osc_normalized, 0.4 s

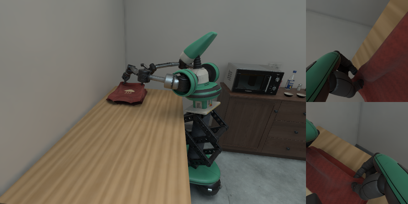R 628 73 896, 15 47 -87, 73 -65 -22, 0, tips 13 39 123, 16 57 124, 7 45 63, -10 43 56, -22 42 51. L 772 184 893, 34 40 -85, -66 75 9, 0, tips 17 -39 123, 16 -58 124, 7 -45 62, -10 -43 56, -22 -42 51. Base. Camera -498 1199 1434, 59 -69 -42, -75 -66 4

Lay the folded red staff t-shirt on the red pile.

[0.020, -0.028, -0.078, 0.035, 0.045, 0.003, 1.00, 0.000, 0.000, 0.000, 0.000, 0.000, 0.000, 0.000, 0.000, 0.000, 0.000, 0.000, 0.000, 0.000, 0.000, 0.000, 0.013, -0.026, -0.074, 0.039, 0.036, 0.003, 1.00, 0.000, 0.000, 0.000, 0.000, 0.000, 0.000, 0.000, 0.000, 0.000, 0.000, 0.000, 0.000, 0.000, 0.000, 0.000, 0.000, 0.000, 0.000]
